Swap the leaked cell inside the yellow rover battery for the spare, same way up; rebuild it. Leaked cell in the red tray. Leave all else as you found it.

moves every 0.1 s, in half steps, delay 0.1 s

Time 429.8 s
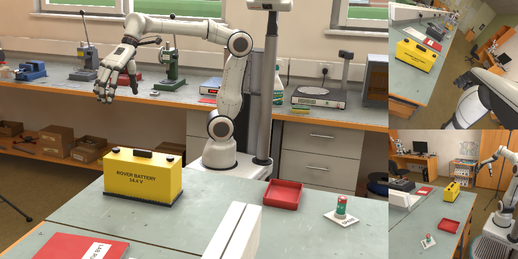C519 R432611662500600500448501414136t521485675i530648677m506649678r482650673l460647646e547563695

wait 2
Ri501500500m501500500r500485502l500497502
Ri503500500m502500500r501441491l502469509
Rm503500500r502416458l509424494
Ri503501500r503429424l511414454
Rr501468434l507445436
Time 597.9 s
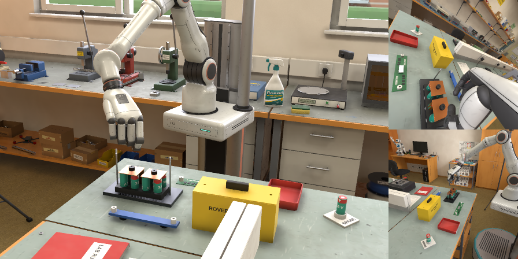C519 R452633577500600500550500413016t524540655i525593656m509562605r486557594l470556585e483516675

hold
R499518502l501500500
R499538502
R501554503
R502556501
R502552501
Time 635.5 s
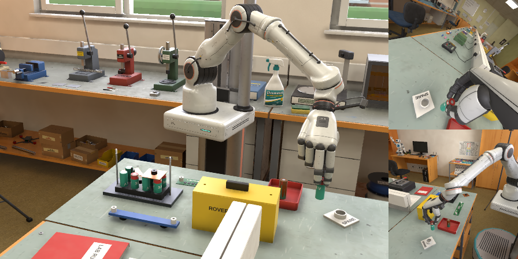C519 R592637546501600499457500410016t522548676i534583678m509587678r485561580l469559572e546533657

R386466528502560504500
R388466529502558504500
R387468530502558504500
R387468530502558504500
R386466528503560502500
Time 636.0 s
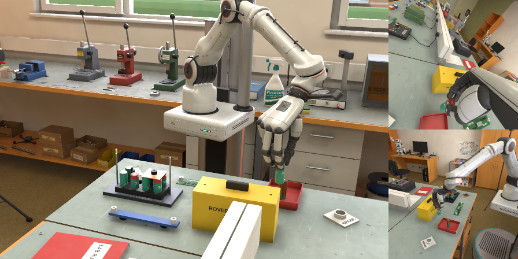C519 R562629553501600498416500446016t522548676i534583678m509587678r485561580l469559572e538526660

R386466528503560502500
R385468529505560503500
R388468529505558503500
R388468529503558502500
R387468530503558502500
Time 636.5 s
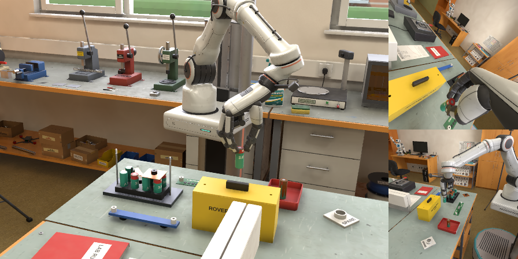C519 R531620561501600499400501498016t522548676i534583678m509587678r485561580l469559572e528523660

R388468529503558502500
R386466528502558504500
R385470529503560502500
R387480530503560502500
R382492530503560502500
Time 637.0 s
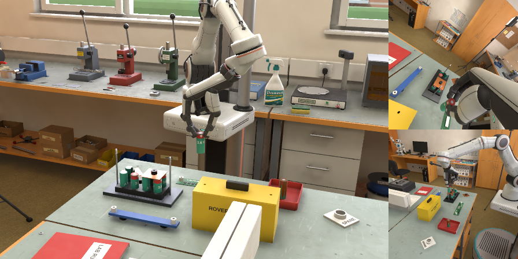C519 R501612569500600499414501552016t522548676i534583678m509587678r485561580l469559572e517524656

R384498531502560501500
R382500530502562501500
R381500532502562501500
R385502529502558501500
R398510528502552501500
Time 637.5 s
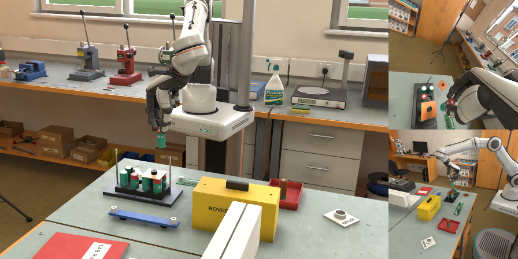C519 R469612576500600499456501590016t522548676i534583678m509587678r485561580l469559572e501528650

R421524523502542501500
R451546515502526501500
R480562507500510500500
R495562504
R498552503
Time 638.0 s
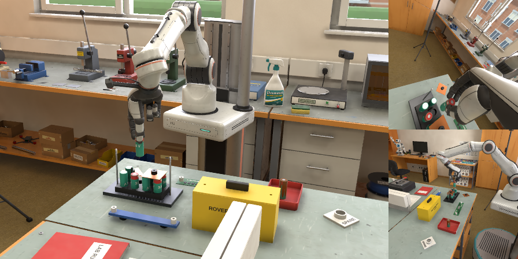C519 R458625579500600501477499597016t522548676i534583678m509587678r485561580l469559572e494534645

R501536503
R501526503
R501514503
R499508502
R499502502
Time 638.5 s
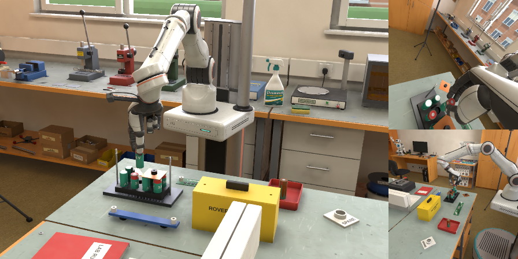C519 R458633579500600500476500597016t522548676i534583678m509587678r485561580l469559572e493536644

hold
hold
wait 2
R501510503502500501500
R501524503502500504500
R502536501
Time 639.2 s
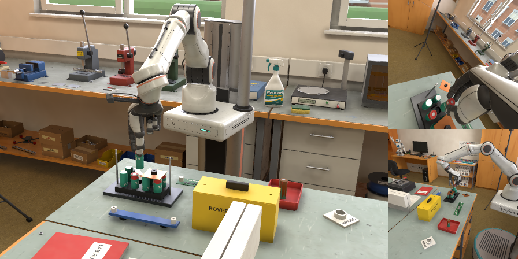C519 R458635579500600501476499597016t522548676i534583678m509587678r485561580l469559572e494537643

R501540503
R498534503t500513496m500491496
R498522503
R499512502
R499506502
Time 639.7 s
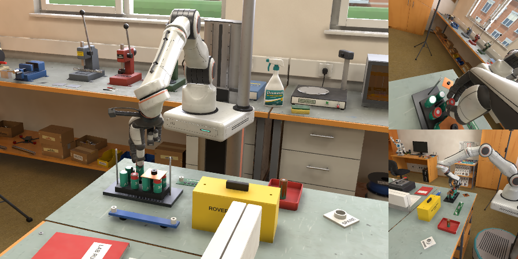C519 R458644579498600502476498597016t522548676i534583678m509587678r485561580l469559572e493540640

hold
hold
hold
R501498503
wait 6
R500504504
R500508504
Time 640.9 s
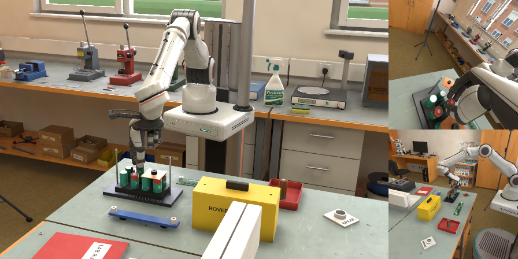C519 R458645579498600501476498597016t522548676i534583678m509587678r485561580l469559572e493540640

R499508502
R499508502
R501508503
R501508503
R499506502
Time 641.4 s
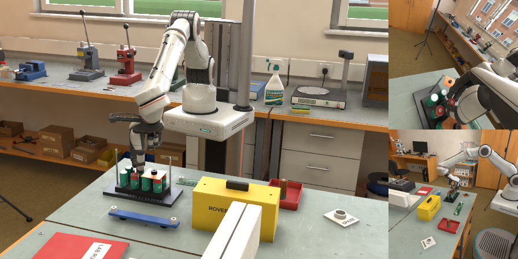C519 R458648579498600502476498597016t522548676i534583678m509587678r485561580l469559572e493542640

R498508503
R498508503
R499508502
R499506502
R501506503
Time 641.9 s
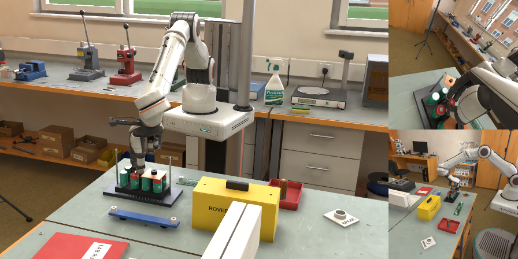C519 R458650579498600502476498597016t521548676i534583678m509586678r485561580l469559572e493543639

R500502504500500500500
R499498502
R499498502
hold
hold
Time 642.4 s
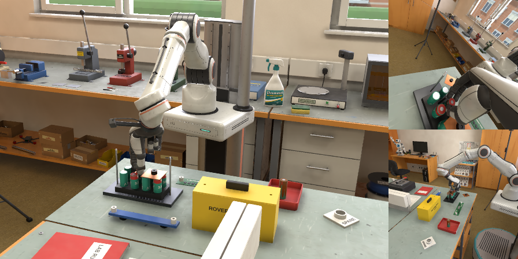C519 R458651579498600502476498597016t521548676i534583678m509586678r485561580l469559572e493543639

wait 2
Rt500509498i499497499m500494498
Rt500502500i500499500m500499500
Rt500499500i500501500m500501500
Rt500499500i500502500m500501500
Rt500498500i500502500m500502500
hold
Ri500501500
